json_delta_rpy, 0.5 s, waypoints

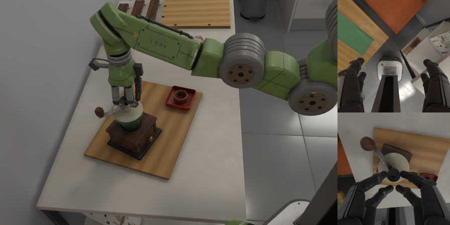R 413 -580 204, 0 0 -100, -74 -68 0, 27, tips 19 -21 147, 18 22 146, -18 11 146, -18 -8 147. L 512 -57 147, 0 0 -100, 0 -100 0, 126, tips 18 74 147, 18 -74 147, -18 -74 147, -18 74 147. Base. Camera 644 -6 832, -35 -56 -76, -80 59 -7

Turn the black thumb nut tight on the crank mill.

{"right": {"position": {"x": -0.4, "y": 0.1, "z": -0.5}, "rotation": {"roll": 0.0, "pitch": 0.0, "yaw": -0.2}, "grip": 0.06, "thumb": {"thumb_x": 0.0, "thumb_y": 12.5, "thumb_z": -4.0}, "index": {"index_x": 0.0, "index_y": -16.0, "index_z": -5.0}, "middle": {"middle_x": 0.0, "middle_y": -18.5, "middle_z": -7.4}, "ring": {"ring_x": 0.0, "ring_y": 19.3, "ring_z": -8.5}}, "left": {"position": {"x": 0.0, "y": -0.2, "z": -0.3}, "rotation": {"roll": -0.1, "pitch": 0.0, "yaw": 0.0}}}
